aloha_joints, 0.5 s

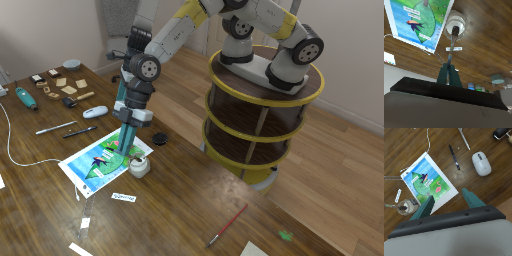R joints 33 40 32 107 -75 27 -102, 686 -264 886, 42 -7 -91, -41 -90 -12, 84. L joints -40 62 -37 71 5 28 36, 831 -32 910, 54 14 -83, -25 97 0, 8. Camera 1031 413 1448, -55 -47 -69, -68 73 5
[-0.692, 1.088, -0.641, 1.244, 0.091, 0.481, 0.620, 0.08, 0.582, 0.692, 0.556, 1.874, -1.315, 0.480, -1.786, 0.76]

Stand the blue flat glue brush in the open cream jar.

[-0.709, 1.137, -0.638, 1.308, 0.101, 0.385, 0.651, 0.06, 0.582, 0.692, 0.557, 1.874, -1.315, 0.480, -1.787, 0.76]
